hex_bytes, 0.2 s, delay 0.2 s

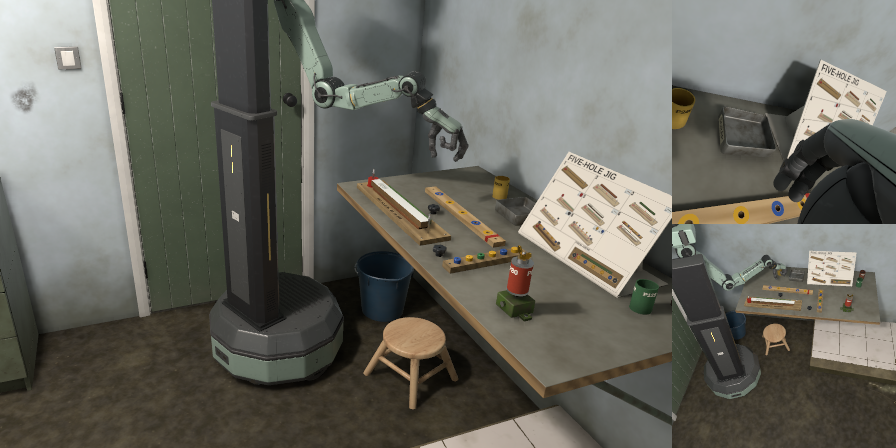R 382 637 1893, 2 100 -1, 93 -2 -37, 57, tips 20 18 148, 31 94 150, 9 94 150, -13 49 80. Base. Camera 854, 1 43 90, 100 -2 0

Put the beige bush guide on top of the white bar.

8248D77DE7F880F575814800800800800800800800800800800800800800800800
